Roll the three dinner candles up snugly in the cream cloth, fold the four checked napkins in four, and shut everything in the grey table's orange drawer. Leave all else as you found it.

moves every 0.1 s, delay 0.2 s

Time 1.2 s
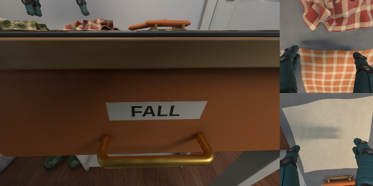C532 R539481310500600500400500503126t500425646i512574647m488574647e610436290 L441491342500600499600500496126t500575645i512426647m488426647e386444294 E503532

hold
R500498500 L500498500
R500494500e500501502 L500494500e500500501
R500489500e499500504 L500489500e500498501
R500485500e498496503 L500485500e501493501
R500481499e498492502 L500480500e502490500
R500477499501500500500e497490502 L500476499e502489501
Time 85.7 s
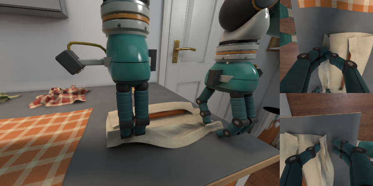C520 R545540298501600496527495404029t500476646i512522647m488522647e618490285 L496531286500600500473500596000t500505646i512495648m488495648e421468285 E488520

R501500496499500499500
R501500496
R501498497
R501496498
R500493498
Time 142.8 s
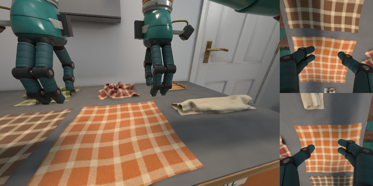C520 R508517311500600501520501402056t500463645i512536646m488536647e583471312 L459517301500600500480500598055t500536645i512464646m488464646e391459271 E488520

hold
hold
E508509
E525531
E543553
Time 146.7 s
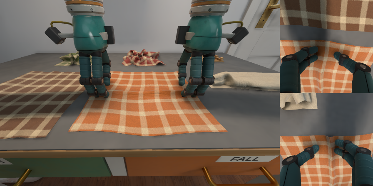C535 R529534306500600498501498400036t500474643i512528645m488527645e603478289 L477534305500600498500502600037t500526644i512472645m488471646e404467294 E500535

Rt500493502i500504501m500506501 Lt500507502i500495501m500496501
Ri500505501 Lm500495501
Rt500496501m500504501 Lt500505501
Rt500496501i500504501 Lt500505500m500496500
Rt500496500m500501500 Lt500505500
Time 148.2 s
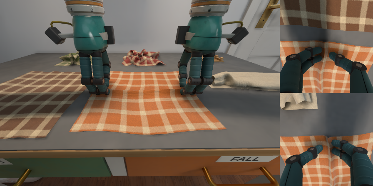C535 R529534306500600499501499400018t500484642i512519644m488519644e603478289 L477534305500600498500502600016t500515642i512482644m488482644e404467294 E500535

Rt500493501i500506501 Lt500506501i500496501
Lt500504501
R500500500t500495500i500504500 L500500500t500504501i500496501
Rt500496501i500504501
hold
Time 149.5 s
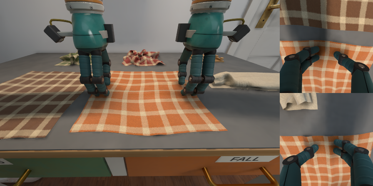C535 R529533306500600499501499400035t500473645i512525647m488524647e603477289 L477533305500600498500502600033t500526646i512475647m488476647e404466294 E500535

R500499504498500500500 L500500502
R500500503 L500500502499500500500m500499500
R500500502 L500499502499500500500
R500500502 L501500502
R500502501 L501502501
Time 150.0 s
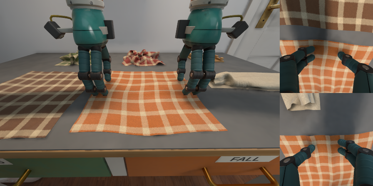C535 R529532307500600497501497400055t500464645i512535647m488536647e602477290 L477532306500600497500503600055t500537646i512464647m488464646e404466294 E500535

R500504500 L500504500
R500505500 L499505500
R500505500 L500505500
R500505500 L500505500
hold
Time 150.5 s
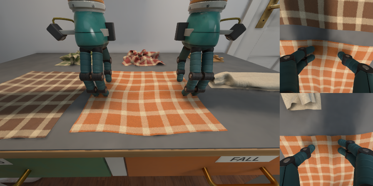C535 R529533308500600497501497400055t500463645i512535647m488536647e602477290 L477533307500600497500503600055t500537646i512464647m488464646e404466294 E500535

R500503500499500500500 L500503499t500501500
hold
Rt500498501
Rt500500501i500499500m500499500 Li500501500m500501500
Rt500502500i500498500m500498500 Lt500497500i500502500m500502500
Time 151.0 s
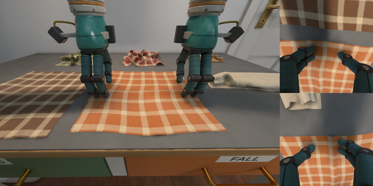C535 R529534308500600497501497400055t500464645i512535647m488536647e602478290 L477534307500600498500502600056t500537645i512464647m488464646e404467294 E500535

Rt500506499i500495499m500495499 Lt500493499i500505499m500505499
Rt500509499i500493499m500493499 Lt500489499i500509499m500508499
Rt500507499 Lt500489498m500507499
Rt500510499i500494500m500494500 Lt500488498i500509499m500508499
R501502498t500507500 Lt500493499i500506499
Lt500497500i500503500m500503500
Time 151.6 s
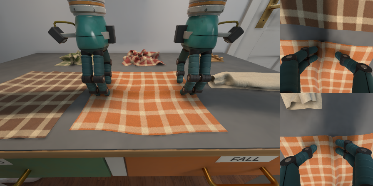C535 R529534308500600497501497400044t500469645i512529646m488530646e602478289 L477534307500600498500502600041t500529644i512471646m488471646e404467294 E500535

Ri500498500m500498500 Lt500503502i500499501m500498501
Lt500507502i500495501m500495501
Rt500501500 Lt500508502i500495501m500495501
Lt500509502i500494501m500496501
Lt500509502
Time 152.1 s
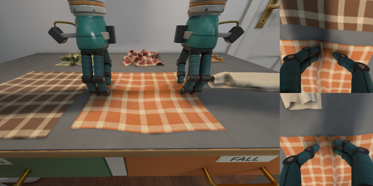C535 R529534308500600497501497400034t500474645i512525646m488526646e602478290 L477534307500600497500503600035t500525644i512473646m488473646e404467294 E500535

Rt500500501i500501501m500501501 Lt500509502i500496501
Lt500506502i500499500m500501500
Lt500504501i500501500
Rt500498500i500501500m500501500 Lt500499500i500503499m500502499
Rt500497500i500502500m500502500 Lt500495499i500505499m500505499
hold
Rt500497501i500502500
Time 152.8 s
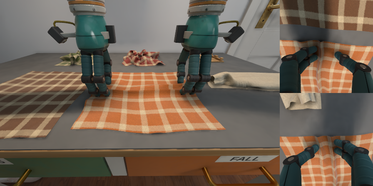C535 R529534308500600497501497400036t500473645i512526647m488527647e602478290 L477534307500600497500503600041t500529645i512470647m488471646e404467294 E500535

Rt500498501i500501500m500499500 Lt500498500m500501500
Rt500501500i500498499m500497499 Lt500496500i500503500m500502500
Rt500504499i500495499m500495499
Rt500505499i500494499m500495499
Lt500498500
Rt500508499i500494499m500494499 Lt500496500i500502500m500502500
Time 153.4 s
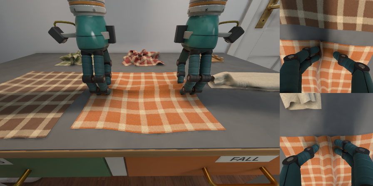C535 R529534308500600497501497400035t500474644i512526646m488526646e602478290 L477534307500600497500503600032t500524644i512475646m488476646e404467294 E500535

Rt500508499i500494499m500494499
Rt500505499i500496499 Lt500497500
Rt500502500i500498500m500498500
Rt500499501i500500501 Lt500499500
Rt500498501i500501501m500501501 Li500499500
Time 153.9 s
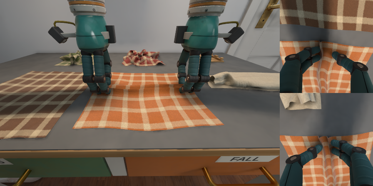C535 R529534308500600497501497400020t500482643i512518645m488519645e602478289 L477534307500600498500502600027t500522645i512478646m488478646e404467294 E500535

Rt500498501 Lt500500501m500499501
Ri500501501m500501501 Lt500498500i500501500m500501500
Rt500497502i500502501m500501501 Lt500497500
Ri500503501m500502501 Lt500493498i500505499m500505499
Ri500501501m500501501 Lt500489496i500508498m500508498
Rt500499501i500499500m500499500 Lt500483493i500513496m500513496
R500502500t500503500i500496499m500496499 Lt500487495
Rt500505498i500494498m500494498 Lt500494499i500506499m500506499
Rt500504499i500495499m500495499 Lt500501502i500501501m500501501
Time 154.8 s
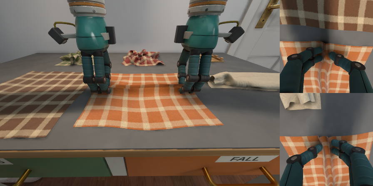C535 R529534308500600497501497400020t500482644i512519646m488519646e602478290 L477535307500600497500503600009t500511641i512485644m488486644e404467294 E500535

Rt500504499i500496499m500496499 Lt500503503i500499502m500499502
Rt500505499i500496499m500496499 Lt500505503i500497502m500497502
Rt500507498i500495499m500495499 Lt500508504i500495503m500495503
Rt500508497i500494498m500493498 Lt500508504m500495503
Rt500510496i500492497m500492497 L500500500t500500502i500500502m500500502
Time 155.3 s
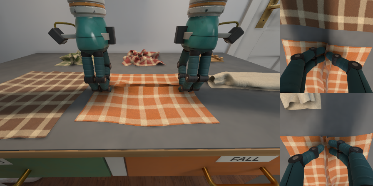C535 R529535308500600497501497400009t500487643i512512645m488513645e602478289 L477535307500600497500503600002t500509642i512489644m488490644e404467294 E500535

Rt500515493i500487495m500487495 Li500502501m500503501
Rt500515493i500487495m500487495 Lt500497501i500504501m500504501
Rt500514493 Lt500496500i500505500m500505500
Rt500514493i500487495m500487495 Lt500495500i500505500m500506500
Lt500495500i500506500m500506500
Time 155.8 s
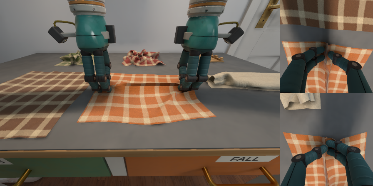C535 R529534308500600496501496400000t500495641i512507644m488507644e602478289 L477534307500600497500503600005t500511645i512488647m488489647e404467294 E500535

Rt500515492i500486494m500487494 Lt500495500i500506500m500506500
Rm500486494 Lt500495499i500507499m500507499
Lt500497499i500504499m500504499
Lt500487494i500511495m500512495
Ri500486493 Lt500478488i500518491m500518491
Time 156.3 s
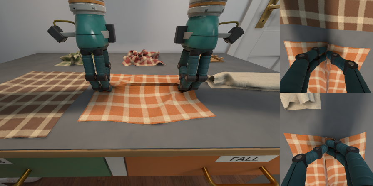C535 R529534308500600496501496400000t500495641i512506644m488506644e602478290 L477534307500600497500503600000t500508647i512492648m488494648e404467294 E500535

Rt500516491m500486493 Lt500473483i500522488m500523487
Lt500474484m500522488
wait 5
R500498500501501500500 L499499501
R500494500 L499495501501499500500
R500491500502500500500 L499491500502500500500
R500489500502500500500 L500489499502500500500
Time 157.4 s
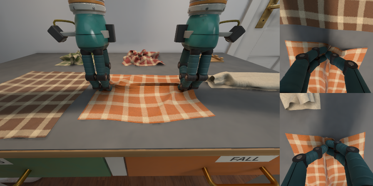C535 R529533307500600497500497400000t500495641i512506644m488506644e602478290 L477534307500600497500503600000t500506645i512494647m488495647e404467294 E500535

R500487500502500500500 L500487499502500500500
R500486500 L500486500
R500484500 L500484501
R500481500 L500482500
R500478500 L500478500
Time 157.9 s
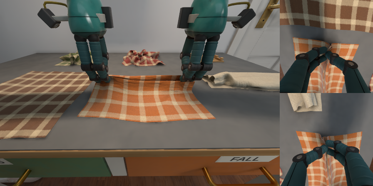C535 R529527307500600500500500400000t500495641i512506644m488506644e603474290 L477527307500600500499500600000t500506645i512494647m488495647e404463294 E500535

R500476500 L500476500
R500474500 L500474500
R500473500 L500473499
R500473500 L500473499
R500475500e500478501 L500474500
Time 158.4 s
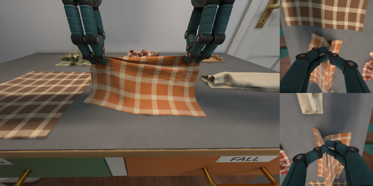C535 R529514307500600500500500400000t500495641i512506644m488506644e602468291 L477514307500600500500500600000t500506645i512494647m488495647e403457294 E500535

R500476500e501473500 L500476500
R500478500e500479500 L500479500e501485498
R500483499 L500484500
R500487500 L500487500
R500494500 L500493500
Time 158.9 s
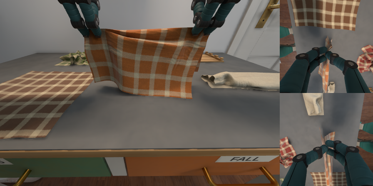C535 R529501308500600500500500400000t500495641i512506644m488506644e602457292 L477501307500600500499500600000t500506645i512494647m488495647e404449293 E500535

R500498500
hold
hold
hold
hold
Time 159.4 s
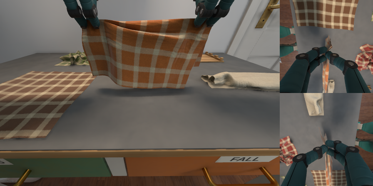C535 R529498307500600500500500400000t500495641i512506644m488506644e602456292 L477498307500600500499500600000t500506645i512494647m488495647e404447293 E500535

hold
hold
hold
hold
hold
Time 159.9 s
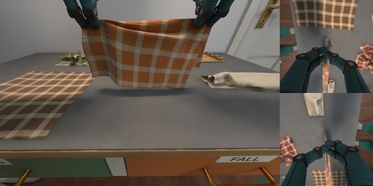C535 R529498307500600500500500400000t500495641i512506644m488506644e602456292 L477498307500600500500500600000t500506645i512494647m488495647e404447293 E500535

hold
hold
hold
hold
hold
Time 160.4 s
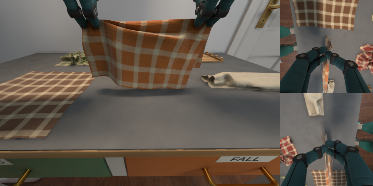C535 R529498307500600500500500400000t500495641i512506644m488506644e602456292 L477498307500600500500500600000t500506645i512494647m488495647e404447293 E500535

hold
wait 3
R500504504 L499504504
R501508509 L499508509
R501510512 L499511512
R501511513 L499511513
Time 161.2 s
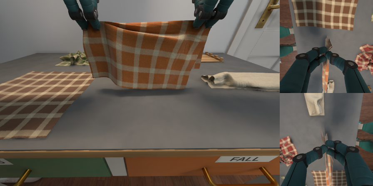C535 R529500309500600500500500400000t500495641i512506644m488506644e602456292 L477500308500600500500500600000t500506645i512494647m488495647e404448293 E500535

R501512513 L499512513
R501512514 L499512514
R501513515 L499513515
R501513516 L499513515
R501514516 L499514516
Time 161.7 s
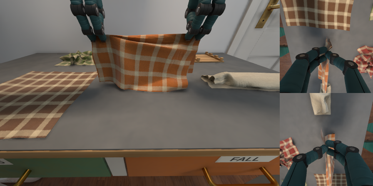C535 R529506316500600500500500400000t500495641i512506644m488506644e601460292 L477506315500600500500500600000t500506645i512494647m488495647e405451294 E500535

R501514516 L499515517
R501516517 L499515517
R501517518 L499516517
R501518519 L499518518
R501517519 L499518519
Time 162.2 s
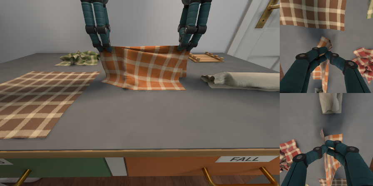C535 R529514325500600499501499400000t500495641i512506644m488506644e598464294 L477514324500600500500500600000t500506645i512494647m488495647e407456295 E500535

R501517517 L499518518
R502517515 L499517516
R502516514 L499515513
R501514513 L499514512
R501513511 L499514511
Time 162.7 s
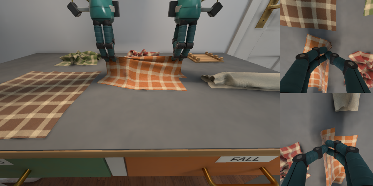C535 R529523334500600499501499400000t500495641i512506644m488506644e595468295 L477523333500600500500500600000t500506645i512494647m488495647e411461297 E500535

R501514510 L499514511
R502513510 L499513510
R502511509 L499511509
R501509507 L499509507
R501507505 L499507505
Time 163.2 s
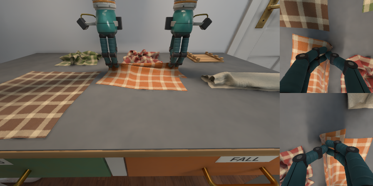C535 R529530339500600500501500400000t500495641i512506644m488506644e592472296 L477530339500600500500500600000t500506645i512494647m488495647e414465298 E500535

hold
R501501501
L499501500
hold
Rt500515492i500486494 Lt500476485
Rt500507496i500493496m500493496 Lt500485491i500512493m500512493
R501500501t500492502i500507501m500506501 L499500501t500503498i500496498m500496498
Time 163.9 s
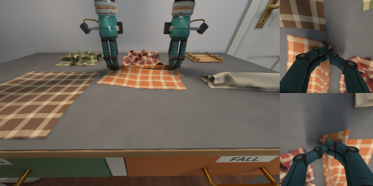C535 R529533341500600500501500400000t500495641i512506644m488506644e590474297 L477533340500600500500500600000t500506645i512494647m488495647e415467299 E500535

R501500502t500482504i500516502m500516502 L499500502t500517500i500484499m500484499
R501500502t500480504i500518502m500517502 L499500502t500520501i500482500m500482500
R500499502i500512502 L500500502i500486501
R500499502t500495501m500505501 Lt500506501i500494501m500493501
Ri500501500m500501500 L501500502t500501500m500498500
R500500501
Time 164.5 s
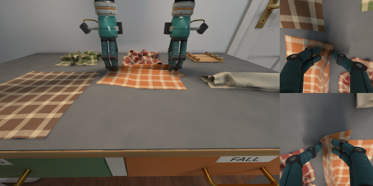C535 R529533342500600500500500400028t500477645i512522646m488522646e590473297 L476533341500600500499500600028t500523645i512478646m488479646e415467299 E500535

L500500501
R499499501t500497500i500503500m500503500 L500499501t500503500i500497500m500497500
R499496501 L500496501
R500493500i500503500 L500493500i500498500
R501490500e501492501 L500490499
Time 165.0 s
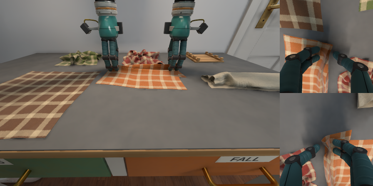C535 R529533343500600500500500400031t500475646i512523646m488523646e590473297 L477533342500600500499500600032t500525646i512476647m488476646e416467299 E500535

R500488499e501491501 L500488499
R500489497e503493500 L500488497
R500490494 L500489494
R500490490 L500491490
R500490488 L500491488
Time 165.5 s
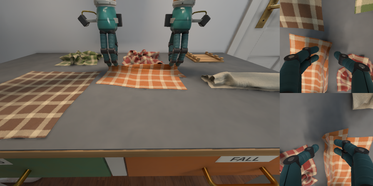C535 R529527342500600500501500400036t500473646i512526647m488526647e590470297 L477527341500600500499500600036t500527646i512474647m488474647e415464299 E500535

R500493489 L500492489
R500495491 L500494491
R500497495 L500497495
R500499498 L500499498
hold
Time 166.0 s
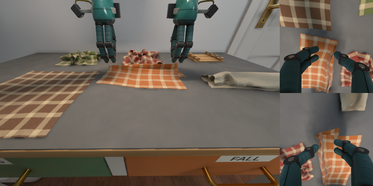C535 R529523337500600500500500400036t500473646i512526647m488526647e593468296 L477523336500600500499500600036t500527646i512474647m488474647e412462298 E500535

hold
R498503498t500505500i500496500m500496500
R496507496t500511500i500489500m500489500
R494510495t500507498i500495499m500495499
R493510494t500503500i500498500m500498500
R492511493t500502500i500499500m500499500
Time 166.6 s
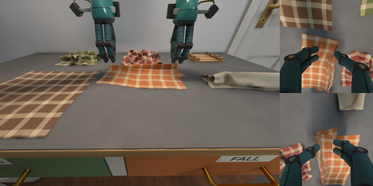C535 R529524335500600500500500400028t500477646i512522647m488522647e593468296 L477522335500600500499500600036t500527646i512474647m488474647e412462298 E500535

R493511494t500511497i500492498m500491498
R495510496t500502500i500497500m500497500
R496509497t500504499i500497499m500497499
R498508498t500510496i500492497m500492497
R500507499t500500501i500500501m500500501
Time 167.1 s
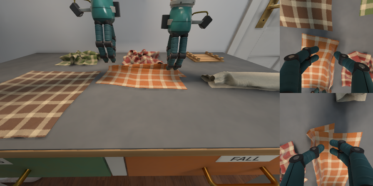C535 R525529332500600500500500400011t500487644i512515645m488515646e592472296 L477522335500600500499500600036t500527646i512474647m488474647e412462298 E500535

R500506500t500503499i500497500m500497500
R500505500t500492503i500503502m500504502
R500504500i500502501
hold
R500501500
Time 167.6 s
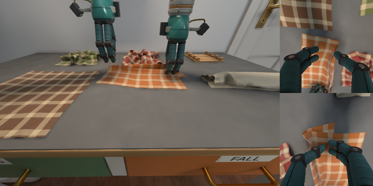C535 R525533332500600500501500400006t500489644i512512645m488512646e591474296 L477522335500600500500500600036t500527646i512474647m488474647e412462298 E500535

hold
hold
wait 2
R500500503500499500500
R500500506500498500500
R500500507500497500500
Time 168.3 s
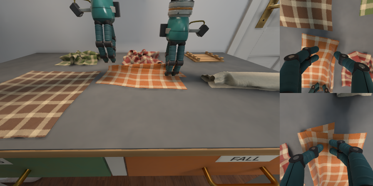C535 R525534332500600500500500400013t500484645i512514646m488515646e591474296 L477522335500600500500500600036t500527646i512474647m488474647e412462298 E500535

R501500508500496500500
R501500509500497500500
R500500509500497500500
R500500507500497500500
R500500505
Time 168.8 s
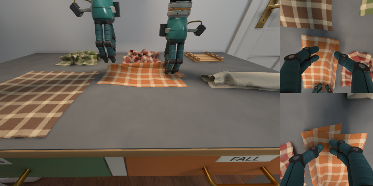C535 R525534336500600500506500400014t500484645i512515646m488515646e590474297 L477522335500600500500500600036t500527646i512474647m488474647e412462298 E500535

R500500503500499500500
hold
hold
R500500503501499500500
R501500505501498500500
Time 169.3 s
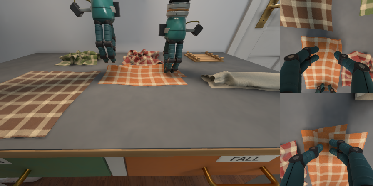C535 R525534338500600499509499400014t500484645i512515646m488515646e589474297 L477522335500600500500500600036t500527646i512474647m488474647e412462298 E500535

R501500507500497500500
R501500509500496500500
R500500509500496500500
R501500509500496500500
R501500509500496500500
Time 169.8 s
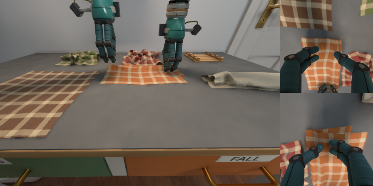C535 R525534341500600500514500401014t500484645i512515646m488515646e587473298 L477522335500600500500500600036t500527646i512474647m488474647e412462298 E500535

R500500508500496500500
R500500507500497500500
R501500505500498500500
R501500503
hold
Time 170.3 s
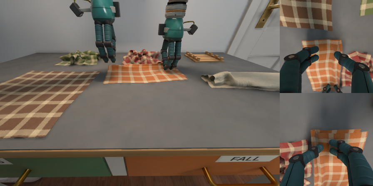C535 R525534346500600500520500402014t500484645i512515646m488515646e585473299 L477522335500600500499500600036t500527646i512474647m488474647e412462298 E500535

hold
hold
R499500502
R499500504
R499500506
R499500507
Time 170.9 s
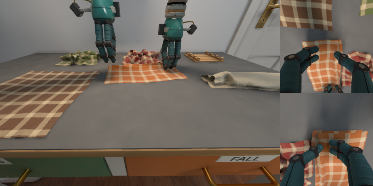C535 R525534347500600500521500402014t500484645i512515646m488515646e584473299 L477522335500600500500500600036t500527646i512474647m488474647e412462298 E500535

R498500506
R499500504
R500500502
hold
hold
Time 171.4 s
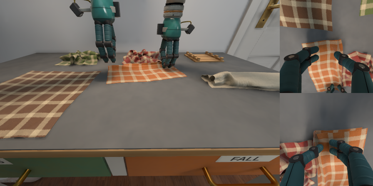C535 R525534350500600500521500402014t500484645i512515646m488515646e582473300 L477522335500600500500500600036t500527646i512474647m488474647e412462298 E500535

R499496499500502500500t500495500i500505500m500505500 L497499499
R500491498500504500500t500492500i500508500m500508500 L494497498
R500488498500506500500 L492496497
R500488498500508500500t500497500i500504500m500504500 L491495497
R499489497500509500500t500491500i500509500m500509500 L489495497
R498491497500510500500t500492500e501493500 L489495496
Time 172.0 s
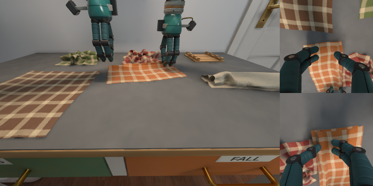C535 R525531349500600500516500401026t500478645i512521646m488521646e582472300 L474521335500600500499500600036t500527646i512474647m488474647e410461297 E500535

R497492496500512500500e501493500 L488494496
R496492495500514500500 L488493496
R495493495500515500500 L487495495
R494492496500516500500 L487495495
R494493495500517500500 L488495496
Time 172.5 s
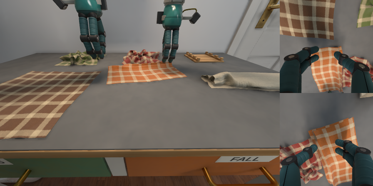C535 R524526347500600500495500400043t500469645i512529646m488529646e583469300 L468518333500600500499500600036t500527646i512474647m488474647e404459294 E500535

R493494494500517500500 L489495495
R492495494500517500500 L489495495
R492495495500517501500 L489496496
R493497496500517501500 L490496496e492493494
R493499495499516500500 L490496496
